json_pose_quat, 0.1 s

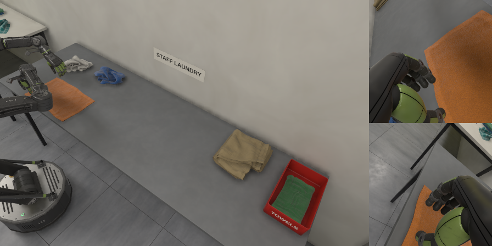R 293 187 151, -1 1 -100, -32 95 1, 43, tips 15 18 124, 21 76 125, 4 76 125, -13 76 122, -27 79 109. L 497 264 152, 2 0 -100, -39 92 -1, 43, tips 15 -18 124, 21 -76 125, 4 -76 125, -13 -76 122, -28 -79 109. Base. Camera 376 -1335 1235, 41 53 -74, 83 -56 6
{"right": {"position": [0.293, 0.187, 0.151], "rotation": [0.002, 0.164, -0.986, -0.004], "gripper": 0.043, "thumb": [0.015, 0.018, 0.124], "index": [0.021, 0.076, 0.125], "middle": [0.004, 0.076, 0.125], "ring": [-0.013, 0.076, 0.122], "little": [-0.027, 0.079, 0.109]}, "left": {"position": [0.497, 0.264, 0.152], "rotation": [0.008, -0.198, 0.980, -0.002], "gripper": 0.043, "thumb": [0.015, -0.018, 0.124], "index": [0.021, -0.076, 0.125], "middle": [0.004, -0.076, 0.125], "ring": [-0.013, -0.076, 0.122], "little": [-0.028, -0.079, 0.109]}, "base": [0.000, 0.000, 0.000]}

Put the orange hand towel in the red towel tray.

{"right": {"rotation": [0.002, 0.164, -0.986, -0.005], "little": [-0.027, 0.078, 0.109]}, "left": {"thumb": [0.015, -0.017, 0.124]}, "base": [-0.007, 0.010, 0.003]}
